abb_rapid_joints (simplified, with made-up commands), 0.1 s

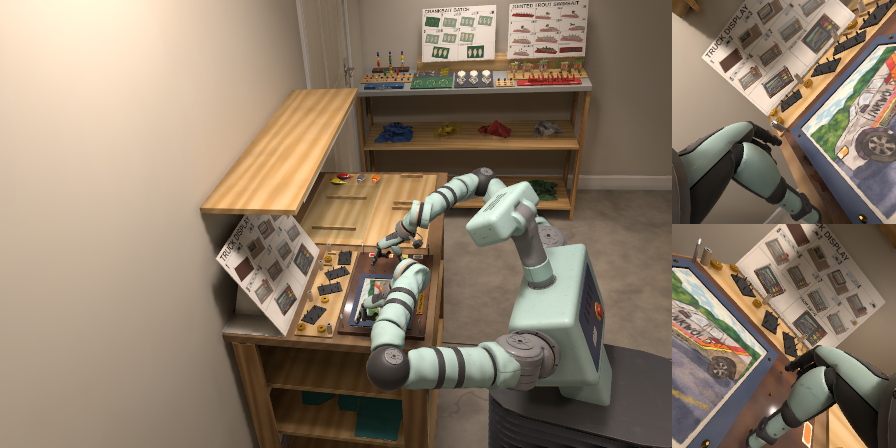R joints 116 71 -75 115 98 -85 88, 586 -123 55, 3 1 -100, 97 22 3, 59, tips 13 -11 103, 13 86 105, 5 37 62. L joints 114 68 -67 128 112 -122 138, 524 140 57, 4 1 -100, -97 -22 -4, 60, tips 13 10 103, 13 -89 104, 5 -36 62. Torso joints 85. Base. Camera 46 1176 1085, 40 -75 -53, -90 -42 -10
T_ROB_R: MoveAbsJ [116.3,70.8,-74.7,115.3,97.9,-84.9,88.0], v10, fine, tool0;
T_ROB_R: g_MoveTo 59.3;
T_ROB_R: Set_thumb [12.9,-10.7,103.2];
T_ROB_R: Set_index [12.8,85.6,104.9];
T_ROB_R: Set_middle [5.4,36.8,62.5];
T_ROB_L: MoveAbsJ [114.3,68.4,-67.1,128.3,112.2,-121.7,137.7], v10, fine, tool0;
T_ROB_L: g_MoveTo 60.1;
T_ROB_L: Set_thumb [12.8,10.2,103.4];
T_ROB_L: Set_index [12.8,-88.9,103.9];
T_ROB_L: Set_middle [5.4,-36.3,62.4];
Set_torso [85.1];
Set_base [0.0,0.0,0.0];

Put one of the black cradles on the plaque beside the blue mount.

T_ROB_R: MoveAbsJ [116.5,70.2,-74.6,114.4,98.3,-85.2,87.7], v40, fine, tool0;
T_ROB_R: g_MoveTo 58.5;
T_ROB_R: Set_thumb [13.0,-9.7,103.2];
T_ROB_R: Set_index [12.8,86.2,104.3];
T_ROB_R: Set_middle [5.5,36.8,62.4];
T_ROB_L: MoveAbsJ [114.2,68.5,-67.1,128.3,112.2,-121.6,137.7], v10, fine, tool0;
T_ROB_L: Set_thumb [13.1,9.6,103.6];
T_ROB_L: Set_index [12.8,-88.2,104.4];
T_ROB_L: Set_middle [5.4,-36.8,61.8];
Set_base [-0.1,0.2,0.0];
